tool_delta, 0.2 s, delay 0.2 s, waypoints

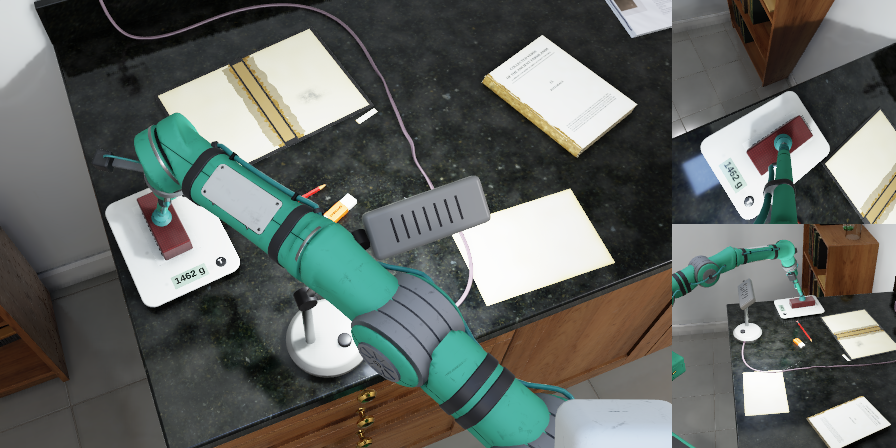R -312 1106 671, -28 93 25, -6 -28 96, 40. Camera 1157, -2 86 51, 100 2 0

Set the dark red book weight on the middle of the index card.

R505506465500501500500
